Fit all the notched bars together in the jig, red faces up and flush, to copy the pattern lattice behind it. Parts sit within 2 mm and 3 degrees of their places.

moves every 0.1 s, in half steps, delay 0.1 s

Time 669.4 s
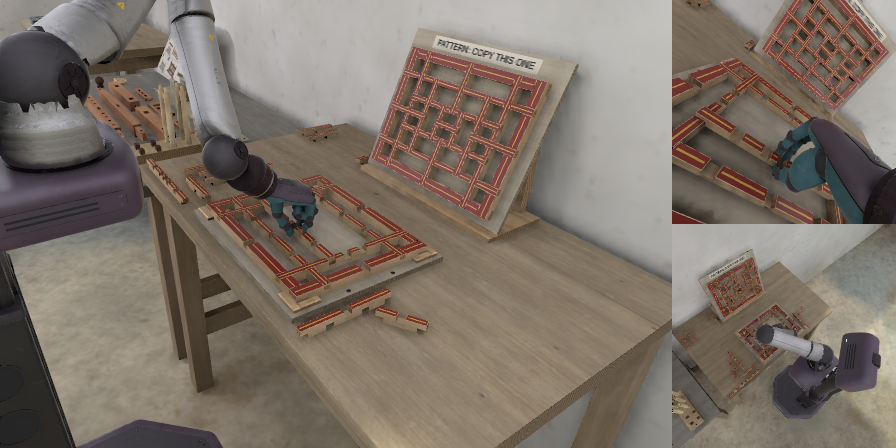C529 R486624474508599507582490556009t515532625i523556625m506557625r490543556l478541551e434506496

R503508499490498513500
R501508498
R501504498
R501502498500500500500t501511497i499495498m500495498
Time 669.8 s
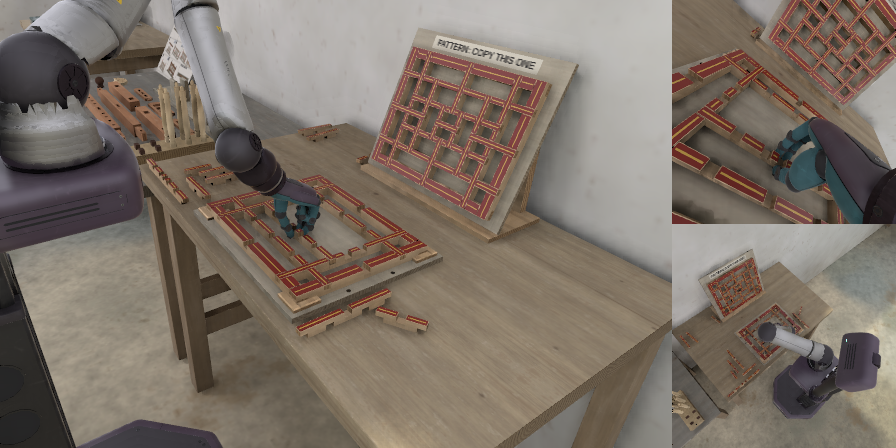C529 R486625474502600502582497557009t515532625i523556625m506557625r490543556l478541551e435504495

Rt500504499i500498499m500498499
Rt500499500i500501500m500501500
Rt500497500i500503500m500503500
Rt500495500i500505500m500505500
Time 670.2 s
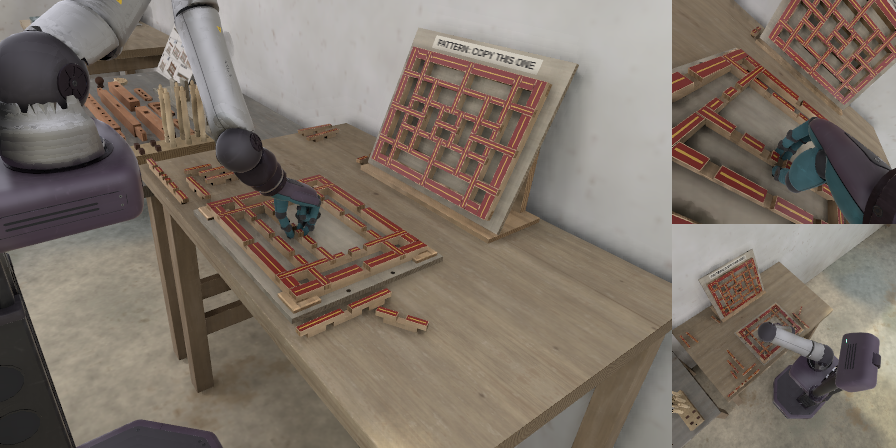C529 R486625474502600502582497556012t515531625i523558626m506558625r490543556l478541551e435504495

Ri500507500m500506500r500498503l500500503
Rt500496500i500505500r500498506l500499503
Ri500502500r500498506l501498506
Rr500500502l500499503
